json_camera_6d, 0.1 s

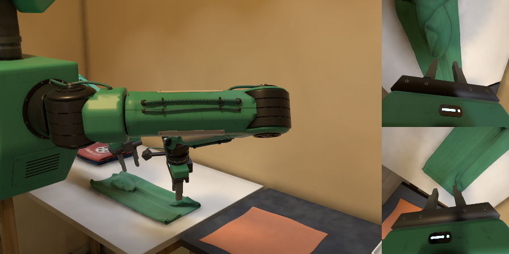R -43 204 1258, -2 87 50, -25 -49 84, 38. L -215 136 1419, 15 88 45, 87 -34 36, 37. Base. Camera 631, 1 -96 -28
{"right": {"position": [-0.043, 0.204, 1.258], "rotation": [-0.968, 0.108, -0.225, -0.249, -0.486, 0.838], "gripper": 0.038}, "left": {"position": [-0.215, 0.136, 1.419], "rotation": [-0.467, -0.337, 0.817, 0.871, -0.337, 0.359], "gripper": 0.037}, "base": [0.000, 0.000, 0.000]}

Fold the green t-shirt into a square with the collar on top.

{"right": {"position": [-0.051, 0.206, 1.251], "rotation": [-0.941, 0.138, -0.309, -0.338, -0.440, 0.832], "gripper": 0.038}, "left": {"position": [-0.191, 0.139, 1.412], "rotation": [-0.359, -0.357, 0.862, 0.925, -0.259, 0.278], "gripper": 0.040}, "base": [0.000, 0.000, 0.000]}
